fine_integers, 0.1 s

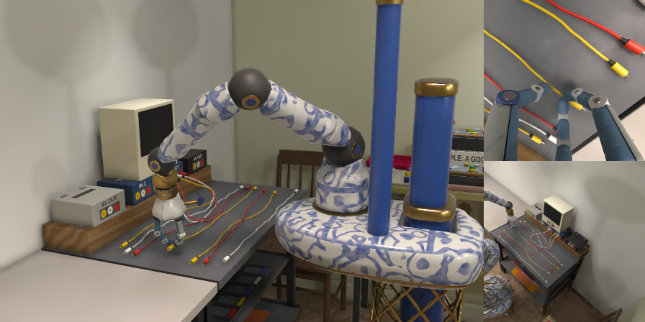R 497 169 33, 2 -17 -98, -8 98 -17, 17, tips 0 -34 147, 7 2 144, -7 2 145. Base. Camera -211 1329 608, 38 -89 -25, -92 -39 -2
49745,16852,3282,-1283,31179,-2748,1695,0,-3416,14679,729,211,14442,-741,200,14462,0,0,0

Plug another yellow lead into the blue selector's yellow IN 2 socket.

50056,15904,6454,232,31182,-2519,172,0,-3400,14620,-84,159,14046,57,186,14111,-2,-17,-1
